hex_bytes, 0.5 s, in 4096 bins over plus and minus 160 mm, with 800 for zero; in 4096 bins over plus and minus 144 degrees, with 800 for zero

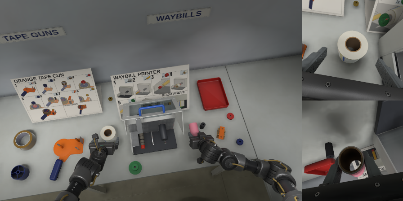R 209 1188 364, -19 74 65, -98 -13 -14, 44. L -258 1181 333, 0 74 67, 100 0 0, 110. Camera 1293, -2 90 43, 100 2 0

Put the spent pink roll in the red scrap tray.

43A52ABC58107F97E2A04801802801800800800000
